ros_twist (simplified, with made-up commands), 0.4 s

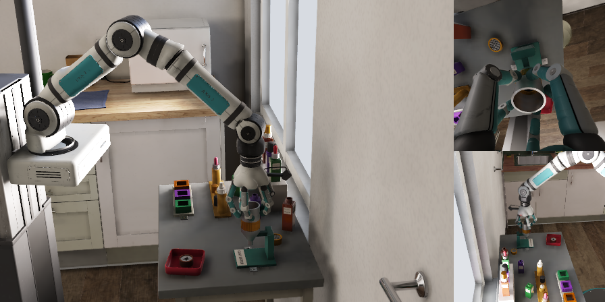R 657 -69 160, 0 0 -100, -81 -59 0, 54, tips 0 -35 145, 21 -24 142, 28 16 143, -8 36 144, -40 5 144. Camera 789 -1594 968, -12 92 -38, 99 12 -2

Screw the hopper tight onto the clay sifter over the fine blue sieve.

twist: {linear: {x: -0.002, y: 0.000, z: 0.025}, angular: {x: 0.00, y: 0.00, z: 0.00}}
gripper: {position: 0.071}
thumb: {thumb_x: 0.000, thumb_y: -0.013, thumb_z: 0.004}
index: {index_x: 0.032, index_y: 0.024, index_z: 0.009}
middle: {middle_x: -0.011, middle_y: 0.031, middle_z: 0.005}
ring: {ring_x: -0.031, ring_y: -0.009, ring_z: 0.006}
little: {little_x: -0.002, little_y: -0.028, little_z: 0.004}
